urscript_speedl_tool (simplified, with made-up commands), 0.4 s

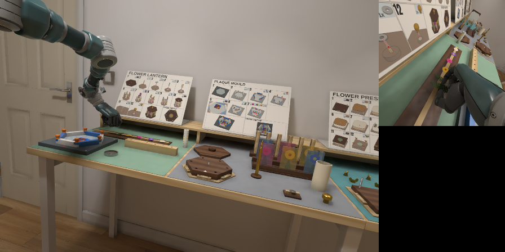R -382 288 1152, 3 98 22, 99 1 -16, 9, tips 18 30 106, 18 63 108, 6 44 68, -10 41 60, -21 40 55. Base. Camera 334, 2 20 98, 99 -10 0

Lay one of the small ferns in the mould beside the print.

speedl(in_tool([-0.146, -0.080, -0.123, 0.31, -0.31, 0.21]), a=5)
rq_move(239)
set_thumb([0.000, 0.000, 0.000])
set_index([0.000, 0.000, 0.000])
set_middle([0.000, 0.000, 0.000])
set_ring([0.000, 0.000, 0.000])
set_little([0.000, 0.000, 0.000])
set_base([0.000, 0.000, 0.000])
